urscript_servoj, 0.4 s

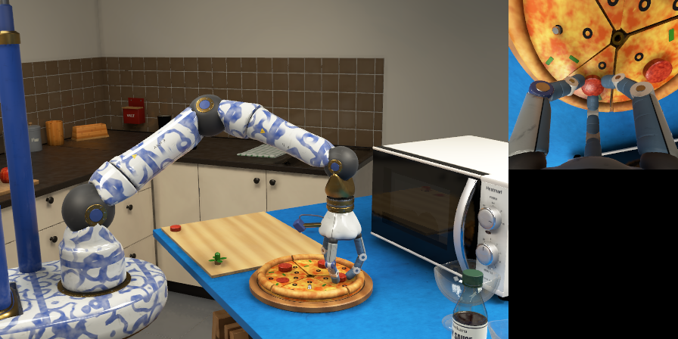R joints -6 53 -54 80 44 69 -88, 555 -231 42, 0 0 -100, 82 58 0, 26, tips 0 -22 147, 17 11 146, -18 10 146. Torso joints 587. Base. Camera -159 -1321 579, 41 88 -22, 90 -43 -2
servoj([-0.1041, 0.9330, -0.9425, 1.3935, 0.7750, 1.2032, -1.5364])
rq_move(209)
set_thumb([0.000, -0.022, 0.147])
set_index([0.017, 0.011, 0.146])
set_middle([-0.018, 0.010, 0.146])
set_torso([0.587])
set_base([0.000, 0.000, 0.0000])

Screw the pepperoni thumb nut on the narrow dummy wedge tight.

servoj([-0.1730, 1.0178, -1.1019, 1.3987, 0.9179, 1.2788, -0.6907])
rq_move(236)
set_thumb([0.000, -0.010, 0.142])
set_index([0.005, 0.002, 0.140])
set_middle([-0.005, 0.003, 0.140])
set_base([0.000, 0.000, 0.0001])
